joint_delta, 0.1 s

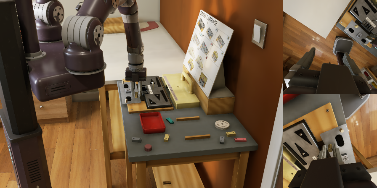R joints -38 59 21 82 0 18 163, 391 66 44, 0 0 -100, -82 58 0, 22. L joints 32 12 19 116 0 33 -32, 335 361 279, 0 0 -100, 0 -100 0, 94. Torso joints 815. Base. Camera -260 -1066 688, 46 77 -45, 85 -52 -1

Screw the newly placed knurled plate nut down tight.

R500502500497500502380500 B500500500
